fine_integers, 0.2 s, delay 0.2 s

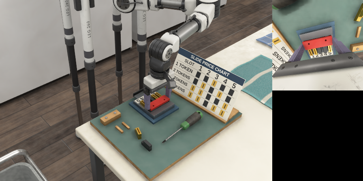R 685 -133 68, 0 0 -100, 14 -99 0, 95. Camera 1483 -720 915, -66 41 -63, 52 85 0
68472,-13278,6764,31333,2170,-74,9489

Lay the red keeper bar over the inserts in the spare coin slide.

68301,-13316,6594,31356,2252,-21,8526
